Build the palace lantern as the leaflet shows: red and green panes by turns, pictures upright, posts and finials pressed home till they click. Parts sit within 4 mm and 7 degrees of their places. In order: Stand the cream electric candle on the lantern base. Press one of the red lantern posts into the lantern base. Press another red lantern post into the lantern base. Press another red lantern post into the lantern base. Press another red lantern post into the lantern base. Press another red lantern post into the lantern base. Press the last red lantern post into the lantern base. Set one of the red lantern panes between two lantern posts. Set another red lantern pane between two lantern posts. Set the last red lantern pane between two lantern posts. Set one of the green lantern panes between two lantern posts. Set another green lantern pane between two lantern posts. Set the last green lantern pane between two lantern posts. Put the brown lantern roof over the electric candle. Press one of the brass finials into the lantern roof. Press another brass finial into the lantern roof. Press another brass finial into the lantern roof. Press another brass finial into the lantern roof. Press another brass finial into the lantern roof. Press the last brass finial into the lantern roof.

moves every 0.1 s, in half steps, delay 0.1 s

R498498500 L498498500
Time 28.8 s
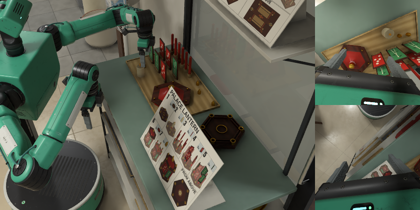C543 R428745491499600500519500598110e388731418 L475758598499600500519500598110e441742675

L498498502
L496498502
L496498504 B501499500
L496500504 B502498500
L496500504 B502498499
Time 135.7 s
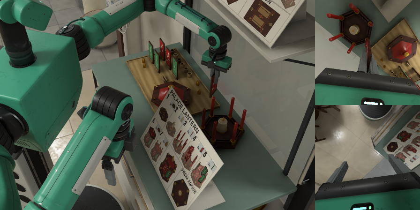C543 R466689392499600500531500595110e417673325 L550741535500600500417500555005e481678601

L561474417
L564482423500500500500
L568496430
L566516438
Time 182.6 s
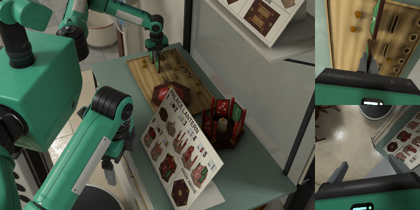C543 R466689393499600500531500595110e417673325 L487785631500600500593500537005e401693631

L506440476500492500500
L515436454500484500500e504500501
L529444431500480500500e523502502
L541454415499476499500e541502503
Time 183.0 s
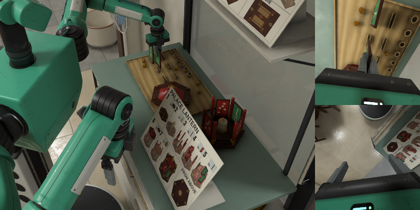C543 R465689392499600500531500595110e417674325 L489773627500600500590500543005e400692631

L548460411499474499500e558500502
L549464409500472500500e568504501
L552464409500472500500
L554466410499474499500
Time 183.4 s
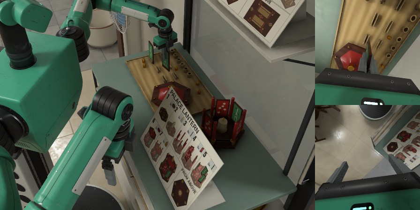C543 R466689393499600500531500595110e417674325 L500764608500600501580499560005e411693632

L555468412497474500500
L555466412499472501500
L555466412500472500500
L557466413499474499500
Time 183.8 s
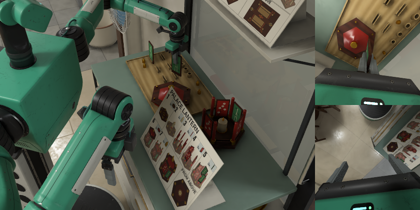C543 R466689393499600500531500595110e417674325 L513757588499600500566500575005e430691630

L555468415499474499500
L555466412499474499500
L555466412500474500500
L555466412500474500500e592482452
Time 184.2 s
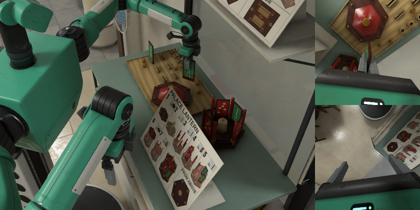C543 R466689393499600500531500595110e417674325 L526751569500600500549500587005e450689623

L554468410500474500500e589478446
L552468412499474499500
L552468409500472497500
L551468408500472500500
